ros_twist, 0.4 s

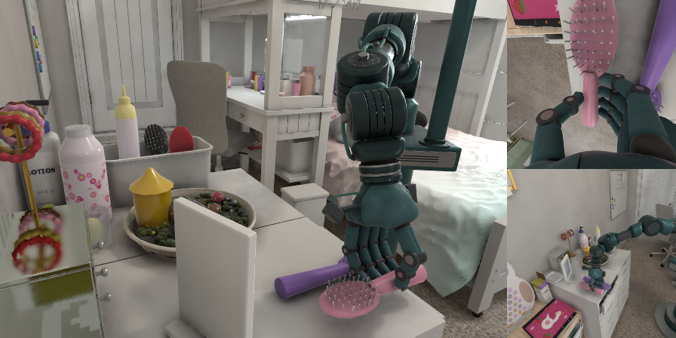R 268 781 54, -17 25 -95, 48 -82 -30, 20, tips 0 -21 144, 35 19 147, 12 17 146, -12 18 147, -35 18 147. Camera 471 1233 384, 3 -94 -35, -100 -4 3

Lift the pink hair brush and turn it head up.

twist: {linear: {x: 0.024, y: -0.050, z: 0.085}, angular: {x: 0.58, y: 0.00, z: 0.28}}
gripper: {position: 0.006}
thumb: {thumb_x: 0.000, thumb_y: 0.000, thumb_z: 0.000}
index: {index_x: 0.000, index_y: 0.000, index_z: 0.000}
middle: {middle_x: 0.000, middle_y: 0.000, middle_z: 0.000}
ring: {ring_x: 0.000, ring_y: 0.000, ring_z: 0.000}
little: {little_x: 0.000, little_y: 0.000, little_z: 0.000}
